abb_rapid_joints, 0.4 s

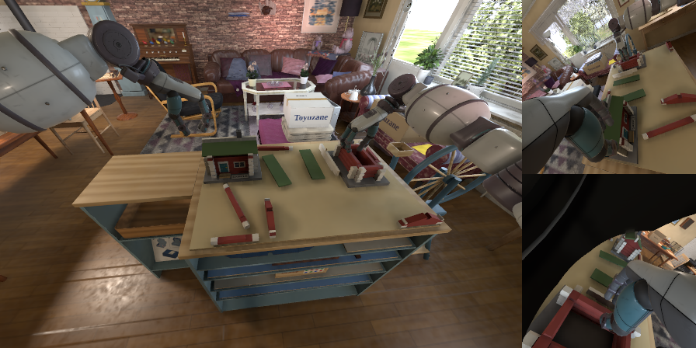R joints 99 51 -61 55 109 -93 -84, 810 -473 986, -1 0 -100, 4 100 0, 29, tips 21 33 153, 30 83 154, 6 83 154. L joints 112 49 -72 97 97 -69 -13, 760 149 1138, 0 0 -100, -50 87 0, 31, tips 21 -32 153, 30 -83 155, 6 -83 155. Torso joints 452. Base. Head -6 42. Camera 214 -9 1415, 74 -8 -67, -11 -99 0
T_ROB_R: MoveAbsJ [98.8,50.7,-61.4,55.3,109.3,-93.2,-83.7], vmax, fine, tool0;
T_ROB_R: g_MoveTo 29.2;
T_ROB_R: Set_thumb [21.2,33.4,153.1];
T_ROB_R: Set_index [30.3,83.1,154.1];
T_ROB_R: Set_middle [6.1,82.8,154.2];
T_ROB_L: MoveAbsJ [112.4,49.1,-72.0,97.3,97.4,-69.2,-12.7], vmax, fine, tool0;
T_ROB_L: g_MoveTo 30.5;
T_ROB_L: Set_thumb [21.0,-32.2,153.1];
T_ROB_L: Set_index [30.2,-83.2,154.9];
T_ROB_L: Set_middle [6.1,-83.1,154.8];
Set_torso [451.6];
Set_base [0.0,0.0,0.0];
Set_head [-6.1,42.1];

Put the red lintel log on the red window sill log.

T_ROB_R: MoveAbsJ [97.6,55.1,-59.6,60.7,107.1,-82.8,-66.3], vmax, fine, tool0;
T_ROB_R: g_MoveTo 23.4;
T_ROB_R: Set_thumb [21.2,36.8,152.9];
T_ROB_R: Set_index [30.2,80.8,154.6];
T_ROB_R: Set_middle [6.1,81.1,154.2];
T_ROB_L: g_MoveTo 30.7;
T_ROB_L: Set_thumb [21.2,-31.6,153.0];
T_ROB_L: Set_index [30.2,-83.3,154.9];
T_ROB_L: Set_middle [6.0,-83.0,154.7];
Set_base [0.0,-0.2,0.0];
